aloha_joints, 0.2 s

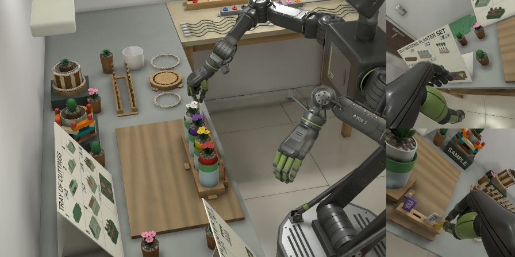R joints 91 56 -99 106 -124 61 -119, 540 -246 105, -1 0 -100, 100 -1 -1, 0, tips 15 39 125, 16 54 126, 7 43 74, -10 40 66, -21 39 60. L joints 109 84 -85 123 70 -94 65, 410 401 265, 1 0 -100, -86 -50 -1, 66, tips 15 -6 125, 21 -87 126, 4 -88 126, -12 -88 122, -27 -89 109. Torso joints 385. Base. Camera 873 1548 1301, -14 -80 -59, -98 20 -4
[1.895, 1.458, -1.481, 2.150, 1.218, -1.647, 1.138, 0.69, 0.015, -0.006, 0.125, 0.021, -0.087, 0.126, 0.004, -0.088, 0.126, -0.012, -0.088, 0.122, -0.027, -0.089, 0.109, 1.590, 0.974, -1.731, 1.851, -2.161, 1.064, -2.071, 0.00, 0.015, 0.039, 0.125, 0.016, 0.054, 0.126, 0.007, 0.043, 0.074, -0.010, 0.040, 0.066, -0.021, 0.039, 0.060, 0.385, 0.000, 0.000, 0.000]

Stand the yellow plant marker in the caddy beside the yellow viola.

[1.896, 1.458, -1.481, 2.151, 1.218, -1.647, 1.138, 0.69, 0.015, -0.005, 0.124, 0.021, -0.087, 0.126, 0.004, -0.088, 0.126, -0.012, -0.088, 0.122, -0.027, -0.089, 0.109, 1.615, 0.991, -1.718, 1.885, -2.152, 1.090, -2.069, 0.00, 0.015, 0.048, 0.122, 0.017, 0.047, 0.123, 0.007, 0.043, 0.071, -0.010, 0.040, 0.063, -0.021, 0.039, 0.057, 0.385, 0.000, 0.000, 0.000]
